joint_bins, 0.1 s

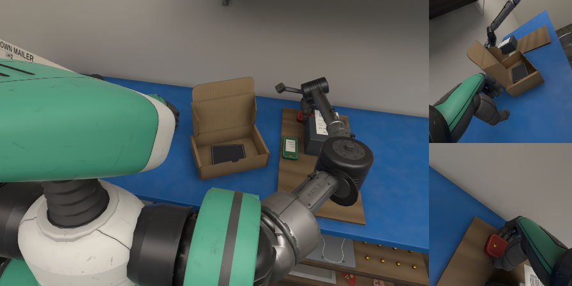R joints 93 43 -92 52 68 -47 26, 727 -393 824, 1 -11 -99, 99 -14 2, 47, tips 14 10 124, 21 71 125, 4 72 125, -13 72 122, -27 70 109. L joints 63 52 -50 126 72 -60 5, 459 43 927, 11 -18 -98, -51 83 -21, 39, tips 15 -19 124, 21 -74 125, 3 -74 125, -13 -75 122, -27 -76 109. Torso joints 191. Base. Camera -81 -216 1513, 65 13 -74, 20 -98 0

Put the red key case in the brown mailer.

132 130 130 132 128 122 127 85 128 128 128 128 128 128 128 127 128 128 128 128 128 128 128 128 128 128 129 128 128 128 104 128 128 128 128 128 128 128 128 128 128 128 128 128 128 128 128 128 128 128
